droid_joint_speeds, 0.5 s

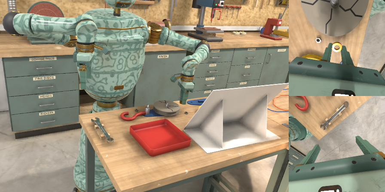R joints 132 62 -109 115 143 -112 28, 438 -296 244, 1 1 -100, 87 -50 0, 110. L joints 77 61 -82 122 107 -103 -16, 407 263 47, -1 -1 -100, -94 33 1, 28. Torso joints 273. Base. Camera 1382 -643 622, -76 51 -40, 52 85 8

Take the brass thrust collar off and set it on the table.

[0.00, 0.00, 0.00, 0.00, 0.00, 0.00, 0.00, 0.00, -0.14, -0.01, -0.02, -0.06, -0.20, 0.13, -0.10, 1.00, 0.000, 0.000, 0.000, 0.000]
